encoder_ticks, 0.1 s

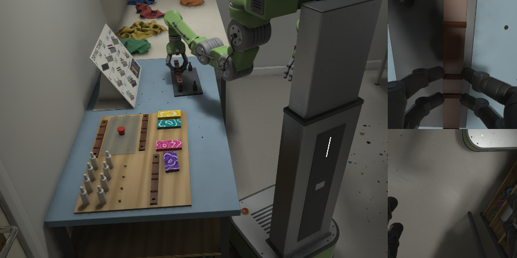R joints 24 -39 62 95 106 164 -8, 338 -311 22, 0 0 -100, 0 100 0, 126, tips 18 -74 147, 18 74 147, -18 74 147, -18 -74 147. L joints 4 25 53 29 128 137 13, 621 234 77, -2 0 -100, 36 93 -1, 19, tips 18 18 146, 18 -17 146, -18 -17 145, -18 18 145. Torso joints 667. Base. Camera -884 898 887, 73 -36 -58, -47 -88 -5
2320,1602,2758,3126,3253,3912,1957,126,18,-74,147,18,74,147,-18,74,147,-18,-74,147,2091,2329,2646,2380,3503,3611,2199,19,18,18,146,18,-17,146,-18,-17,145,-18,18,145,667,0,0,2048

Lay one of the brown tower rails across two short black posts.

2320,1602,2759,3126,3253,3912,1956,126,18,-74,147,18,74,147,-18,74,147,-18,-74,147,2091,2322,2632,2396,3515,3593,2211,4,18,10,143,18,-6,143,-18,-6,141,-18,6,141,667,0,0,2048
